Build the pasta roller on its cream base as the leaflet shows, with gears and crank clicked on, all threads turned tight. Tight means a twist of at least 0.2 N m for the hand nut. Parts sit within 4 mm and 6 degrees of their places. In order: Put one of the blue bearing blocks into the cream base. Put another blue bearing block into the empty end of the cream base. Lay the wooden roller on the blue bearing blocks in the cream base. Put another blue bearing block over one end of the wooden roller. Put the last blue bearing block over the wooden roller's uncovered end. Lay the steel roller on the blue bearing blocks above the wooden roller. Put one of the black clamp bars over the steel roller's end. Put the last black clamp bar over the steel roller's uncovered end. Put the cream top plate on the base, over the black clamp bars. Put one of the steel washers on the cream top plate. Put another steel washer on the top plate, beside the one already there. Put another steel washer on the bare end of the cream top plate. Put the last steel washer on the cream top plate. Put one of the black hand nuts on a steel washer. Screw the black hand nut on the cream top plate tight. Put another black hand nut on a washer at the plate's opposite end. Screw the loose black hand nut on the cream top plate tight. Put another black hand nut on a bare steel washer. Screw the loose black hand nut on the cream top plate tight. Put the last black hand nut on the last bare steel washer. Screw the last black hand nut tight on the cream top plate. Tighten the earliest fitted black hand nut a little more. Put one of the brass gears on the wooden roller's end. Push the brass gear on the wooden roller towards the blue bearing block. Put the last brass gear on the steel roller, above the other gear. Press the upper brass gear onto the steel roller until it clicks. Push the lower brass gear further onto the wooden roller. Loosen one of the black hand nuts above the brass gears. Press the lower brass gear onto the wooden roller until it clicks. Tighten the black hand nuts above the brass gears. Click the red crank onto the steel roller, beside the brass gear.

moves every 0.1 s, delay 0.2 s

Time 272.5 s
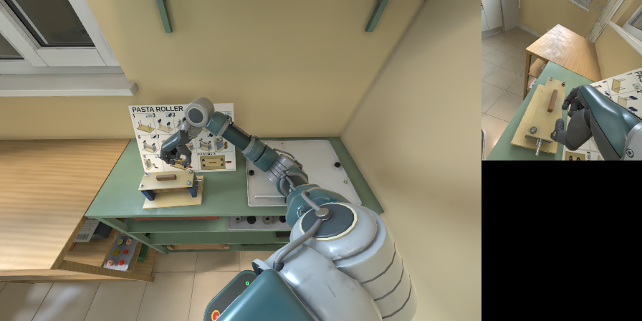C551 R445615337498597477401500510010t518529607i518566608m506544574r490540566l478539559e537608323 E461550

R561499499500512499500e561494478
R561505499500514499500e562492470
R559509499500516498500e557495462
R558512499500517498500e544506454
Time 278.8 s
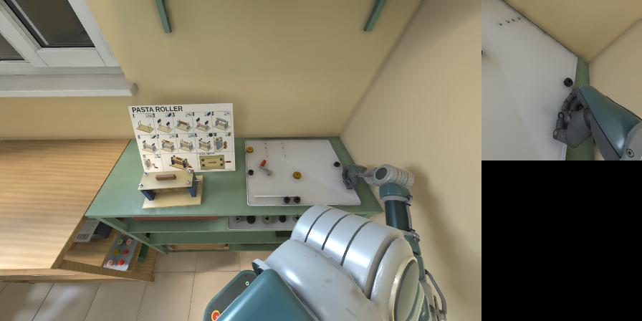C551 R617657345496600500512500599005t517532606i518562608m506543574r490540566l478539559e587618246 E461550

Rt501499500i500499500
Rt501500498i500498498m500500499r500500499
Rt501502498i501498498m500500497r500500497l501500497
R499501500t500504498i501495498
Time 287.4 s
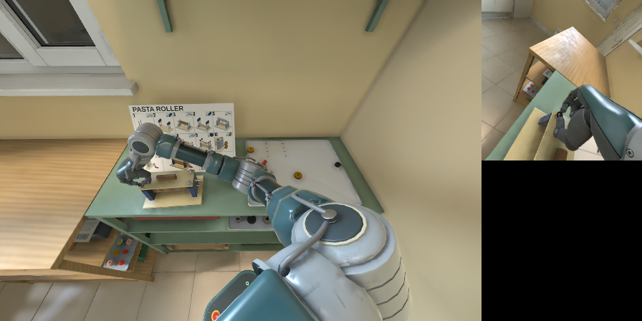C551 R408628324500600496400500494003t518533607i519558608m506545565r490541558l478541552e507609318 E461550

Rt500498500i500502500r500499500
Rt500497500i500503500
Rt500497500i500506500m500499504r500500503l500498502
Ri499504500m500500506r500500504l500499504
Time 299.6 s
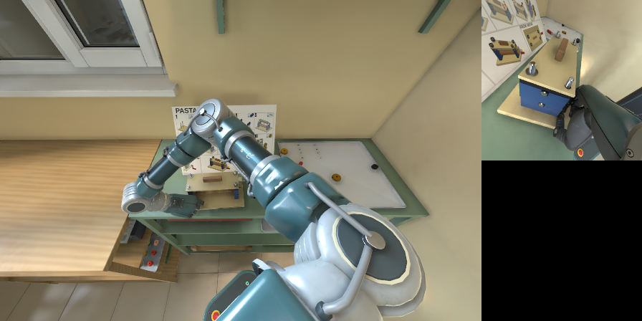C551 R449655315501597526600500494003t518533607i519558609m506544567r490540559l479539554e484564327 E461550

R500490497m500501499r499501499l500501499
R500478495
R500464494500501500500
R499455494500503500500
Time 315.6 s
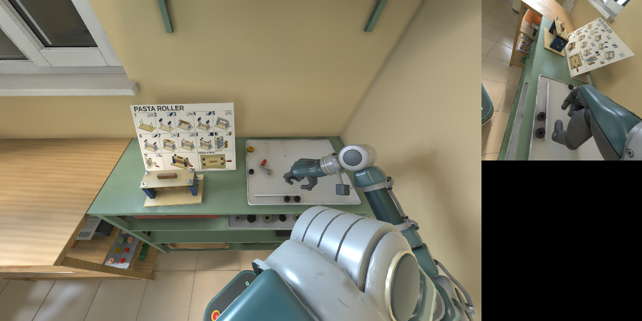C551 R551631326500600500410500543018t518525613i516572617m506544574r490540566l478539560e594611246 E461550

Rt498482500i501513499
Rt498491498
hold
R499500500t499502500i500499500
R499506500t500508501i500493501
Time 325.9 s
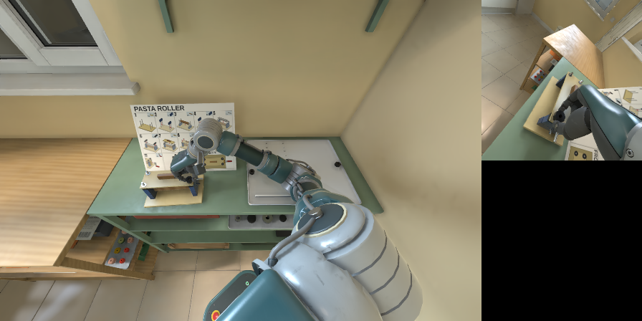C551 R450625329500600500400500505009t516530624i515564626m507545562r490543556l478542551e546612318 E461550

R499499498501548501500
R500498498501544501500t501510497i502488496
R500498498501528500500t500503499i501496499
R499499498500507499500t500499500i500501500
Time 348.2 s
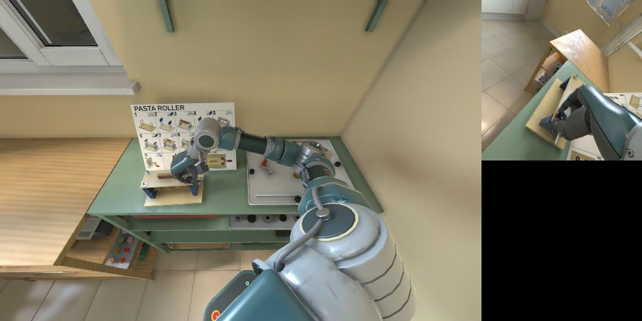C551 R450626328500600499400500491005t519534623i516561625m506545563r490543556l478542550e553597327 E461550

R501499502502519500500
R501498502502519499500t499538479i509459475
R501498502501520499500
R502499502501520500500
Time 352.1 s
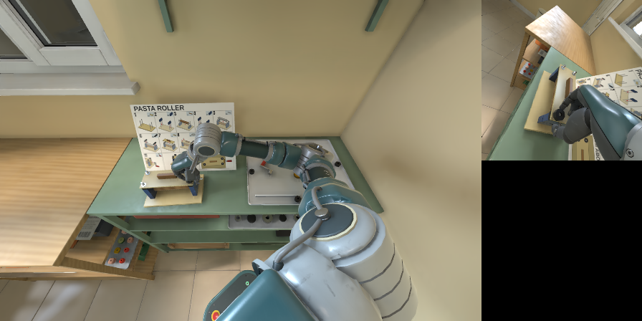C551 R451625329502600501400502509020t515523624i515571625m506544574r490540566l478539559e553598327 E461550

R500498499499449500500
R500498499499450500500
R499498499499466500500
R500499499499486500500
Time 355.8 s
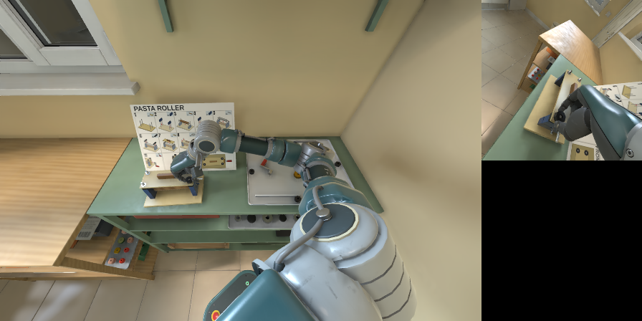C551 R450626329500600500400500505008t513531624i516563625m507545563r490542556l478542551e553597327 E461550

R499499499500517500500
R499499499500517500500
R499499499501517500500
R499499499501517500500
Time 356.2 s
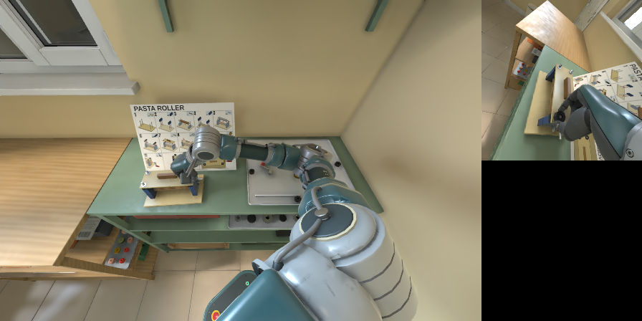C551 R450626329500600500405500530008t513531624i516563625m507545562r490543556l478542551e553599326 E461550

R500498499501517500500
R500498499501517500500t510542476
R499498499501517500500
R500498499501517500500
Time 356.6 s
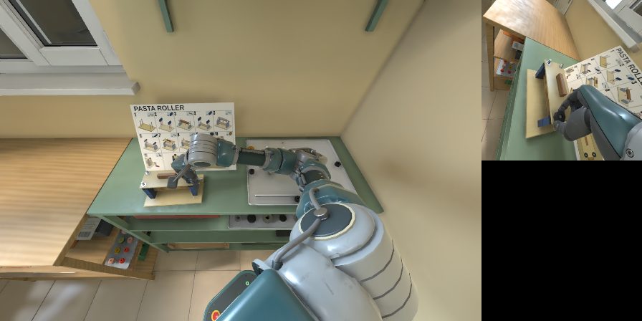C551 R450626329500600500415500553008t513531624i516563625m507545562r490543556l478542551e550602325 E461550

R499498499500517500500
R499498499500516500500
R499498499501510500500
hold
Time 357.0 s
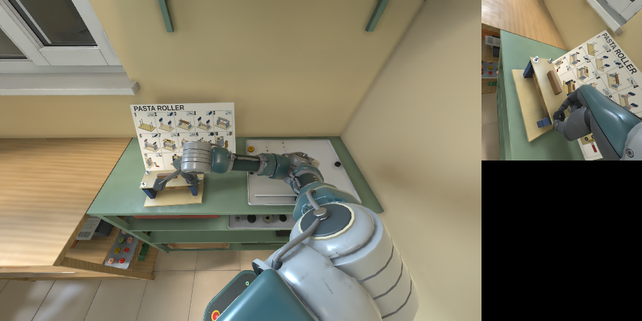C551 R450626329500600500432500573008t516532624i516564625m507545562r490543556l478542551e544606323 E461550

hold
Rt505533485i506466484
Rt502512496i502487496
Rt500499500i500501500
Rt500499500i500502500
Rt500499500i500502500
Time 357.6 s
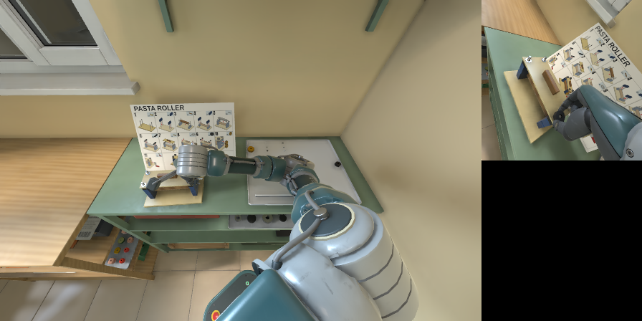C551 R450626329500600501438499579009t516531624i516564625m507545562r490543556l478542551e542608323 E461550

R500499498i500502500
Rt500495500i500505500m500499502r500499501l500499501
Rt500493500i500506500m500499506r500499502l500500503
Rt500494500i500503500r500498506l500499504
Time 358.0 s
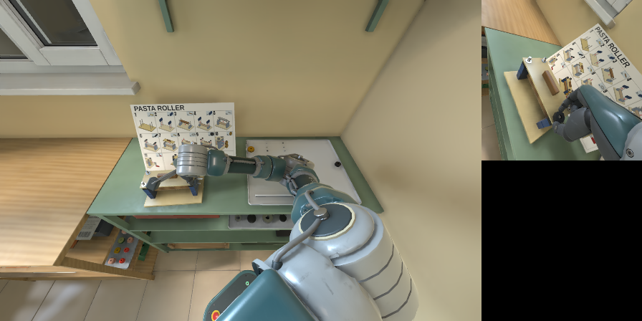C551 R450626329500600501438499579013t516528624i516566625m507545562r490543556l478542551e542607323 E461550

Rt500498500m500500506r500499504l501498506
Rm500500506r500499507
R500499499499501499500r500499505l500500502
R500498499499497499500i499500500m500500503r500499503l500500502
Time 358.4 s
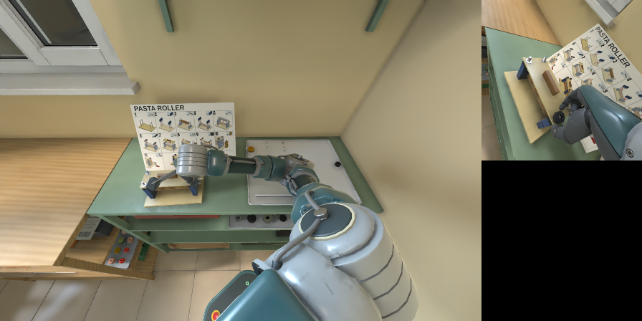C551 R450626329500600501438499579021t515522624i516571625m507544569r490541561l478541556e542607323 E461550

R499499499499479499500r500500502
R500500499499460500500
R501500499499451500500l501499501
R501500498499449500500m500500501
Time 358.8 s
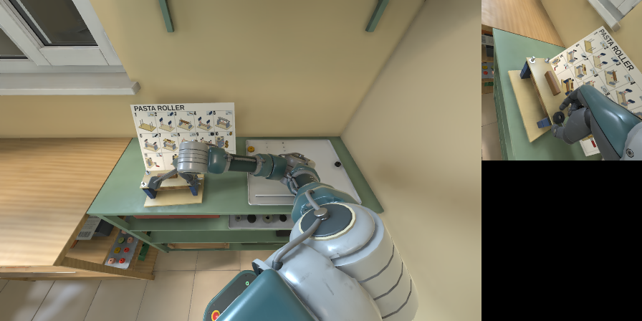C551 R450626329501600500429501570020t516522624i515571625m507544573r490540565l478540559e544606324 E461550

R500500498498449500500
R499499499498449501500
R499498499498448501500
R499498499498448501500
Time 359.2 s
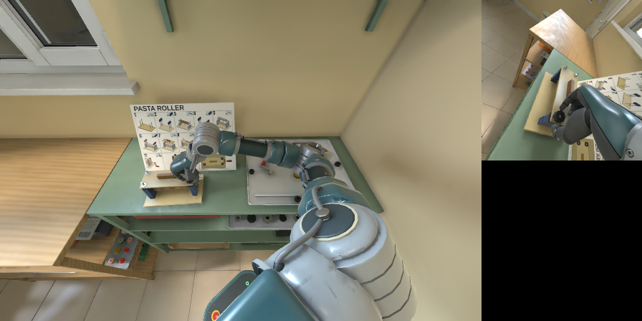C551 R450626329502600500400502505020t516522624i515571625m507544574r490540566l479539560e552597327 E461550

R500499499499449501500
R500499499499452501500
R500499499499470500500
R500498499500489500500
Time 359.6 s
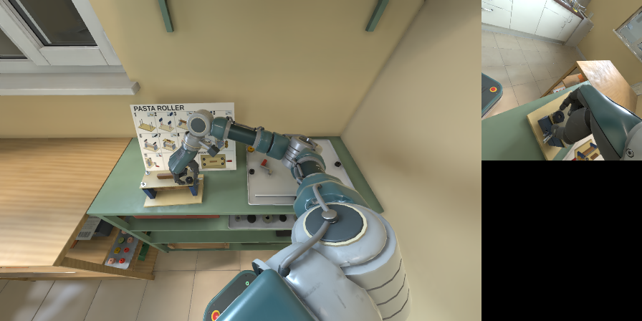C551 R450626329500600500424500435020t516522624i515571625m507544574r490540566l479539560e543595330 E461550

R501499499
hold
hold
hold
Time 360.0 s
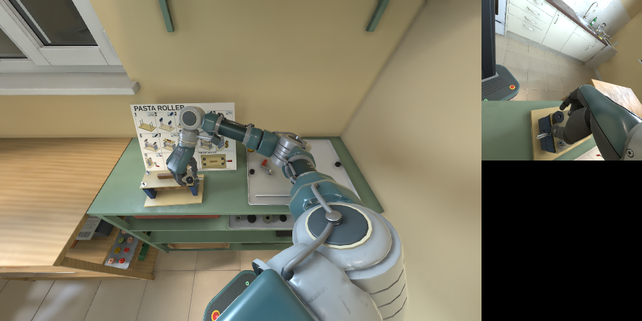C551 R450625329500600500444500417020t516522624i515571625m507544574r490540566l479539560e537594332 E461550

hold
hold
R500500498
R501501498501503500500t499502500i500497500
R501501498501514500500t499504500i500495500
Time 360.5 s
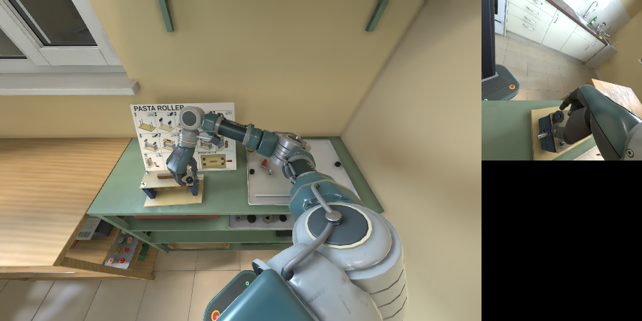C551 R450625329500600500444500417020t516522624i515571625m507544574r490540566l479539560e537594332 E461550

R500500498501523500500i500495500
R500499497500517500500t500504500i500494500
R500500498t500504500i500494500
Rt500504500i500499500
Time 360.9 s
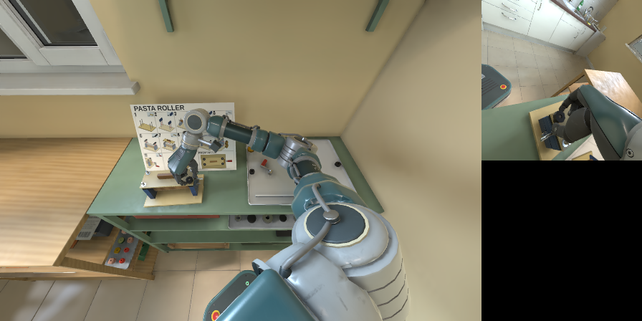C551 R450626329500600500427501431014t515526624i515567626m507544574r490540566l479539560e542595331 E461550

Rt500504500
Rt501508498i502488497m500500499r500500499l500500499
Rt502525491i505471489m500500497r500500497l500500498
Rt505539481i509458477l500500497
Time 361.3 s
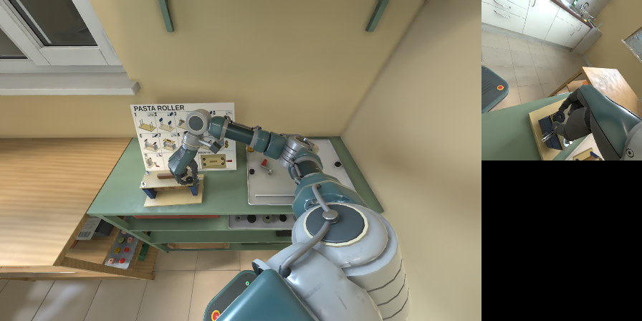C551 R450626329500600500426500433011t515529624i515566626m507544574r490540566l479539560e543595331 E461550

Rt506542477i509456473m500500497r500500497l501500497
R500499498500501500500t507543477i507456473m500500497r500500497
R500499499501507500500m500500497r500500497l501501497
R499499498501514500500m500500497r500500497
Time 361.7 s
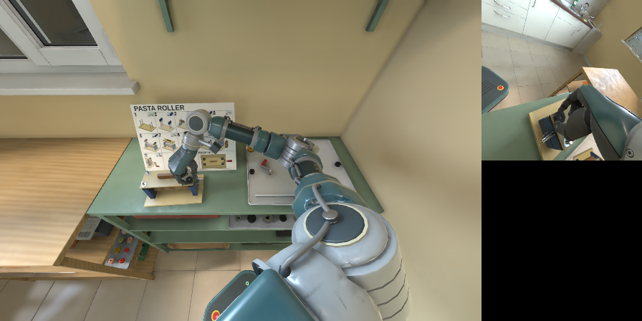C551 R450626329500600500426500433007t514531624i516563625m507544571r490540563l479539557e543595331 E461550

R499499498501518500500m500500497r500500497l500500498
R499499498500519500500m500500497r500501497l500500498
R499499499500519501500
R499500499501518501500t510542477i509456473m500500497r499501498l500501498
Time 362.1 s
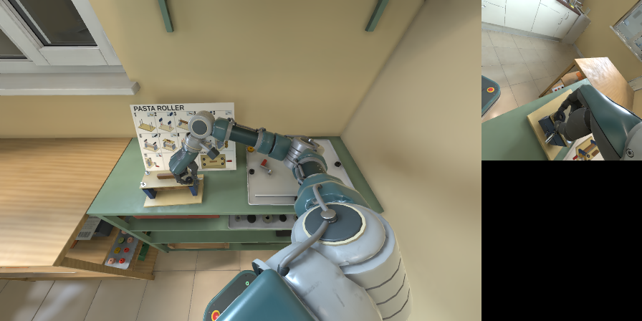C551 R450626329501600500414501449007t512531624i516563625m507544567r491540559l479540554e546595330 E461550

R499500499501518500500
R499500499501519500500
R499500499501519500500t510542477m500501499r500501499l500501499
R500499498500518500500
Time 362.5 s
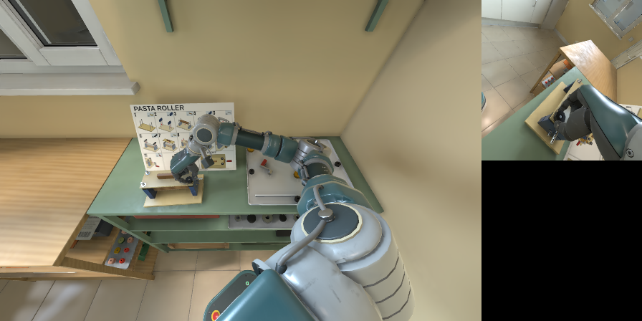C551 R450626329500600500403500475007t513531624i516563625m507544564r490541557l479540552e551595329 E461550

R500499498500518500500
R500500498501518500500
R500499498501519500500
R499499498500519500500
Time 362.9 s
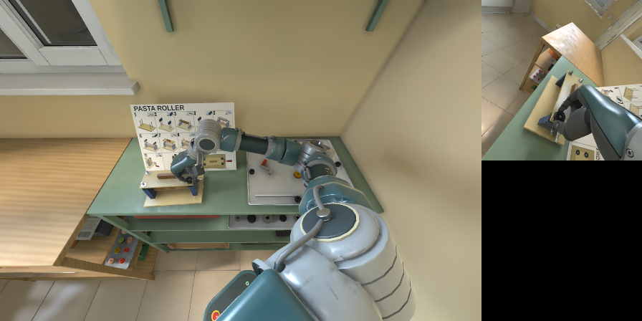C551 R450626329500600500400500502008t515531624i515563625m507545563r490542556l478541551e554596327 E461550

R499499499500518500500
R500499499501518500500
R499499498501519500500
R499499498501519500500
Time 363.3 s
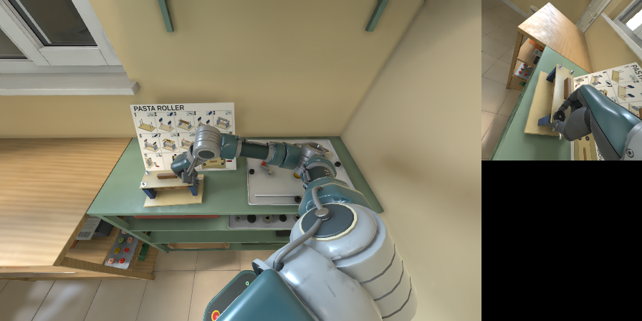C551 R450626329500600500404500529008t516532624i515564625m507545563r490542556l478541551e553598326 E461550

R500499499500518500500
R499499499500518499500
R499499499501518499500
R500498498501518500500
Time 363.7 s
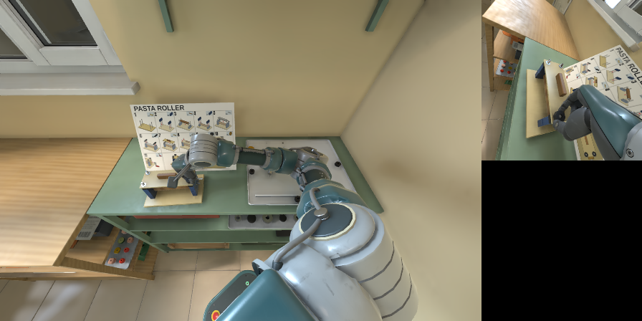C551 R450626329500600500416500554007t516532624i515564625m507545563r490542556l478541551e551601325 E461550

R500498498501518500500
R499498499501517500500
R500498499500511500500
R500498499500504500500
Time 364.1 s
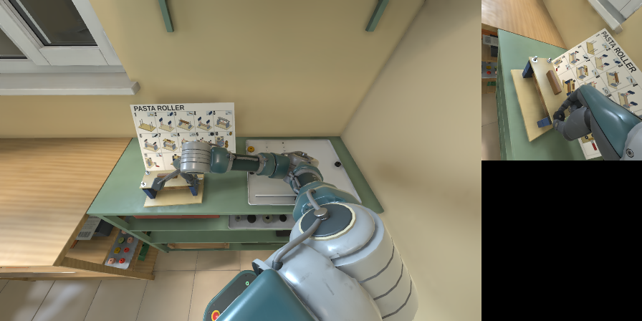C551 R450626329500600500433500574007t516532624i515564625m507545563r490542556l478541551e545605324 E461550

hold
hold
hold
hold
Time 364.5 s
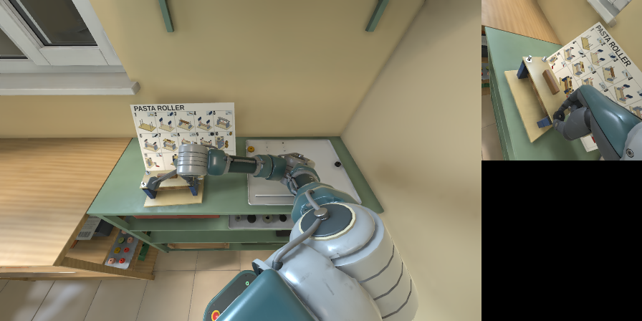C551 R450626329500600500438500579007t517532624i515564625m507545563r490542556l478541551e543607323 E461550

R499497499t505541477r500501499
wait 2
Rt502523491i504475490
Rt501500500i500499500r500499500
Rt500499500i500501500
R500498498t500499500i500502500
Rt500500499i500502499
Rt500499500i500502500
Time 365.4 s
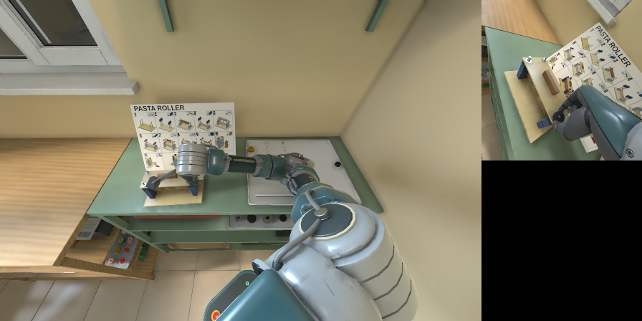C551 R450626329500600500438500579011t517529624i515565626m507545563r490542556l478541551e542607323 E461550

Rt499493500i500507500m500499504r500500503l500500502
Ri500505500m500499506r500499503l500499503
Rt499496500i500502500m499500506r500499507l501498506
Rm499500506l500499504
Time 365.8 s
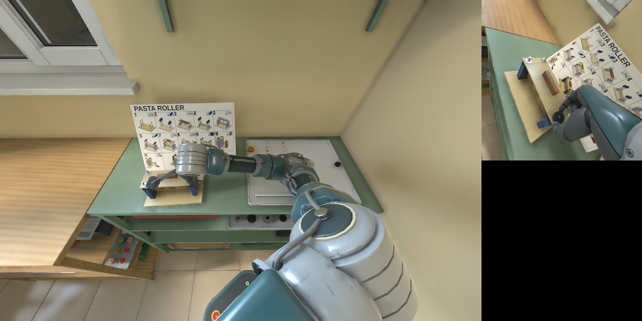C551 R450626329500600500438500579015t517527624i515569626m507545564r490542556l478541551e542607324 E461550

Rm500500505l500500502
R500499499m500499504r500500502l500500502
R499499499500489500500t499500500m500500502r500500502e511492504
R499500499500469499500m500500501r500500502
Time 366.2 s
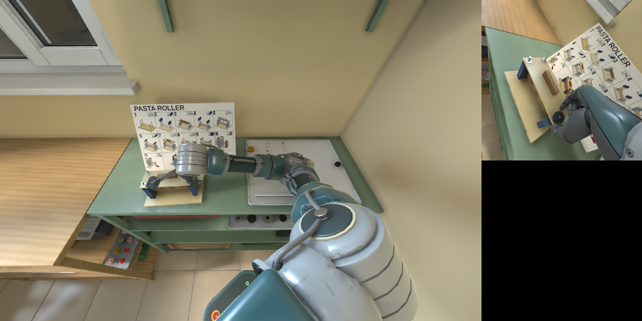C551 R450626329500600500438500579020t516522624i515571626m506544572r490541563l478540556e542607324 E461550

R501501498499455499500r500500502l500500501
R501500498499450500500
R500499499499449501500l501500501
R500499499498448501500
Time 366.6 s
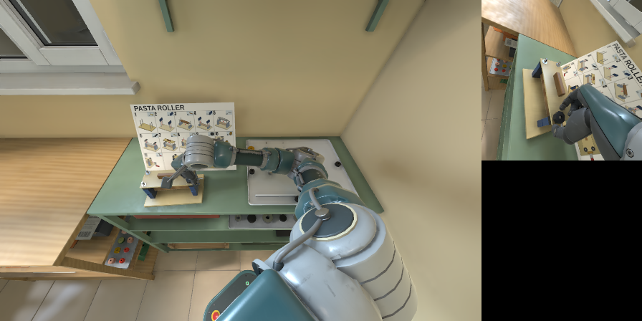C551 R450626329501600500413501550020t515522624i515571626m506543574r490540565l478540558e550601326 E461550

R500499499498448500500
R499498499499449500500
R499498499499449500500
R500498499499449500500
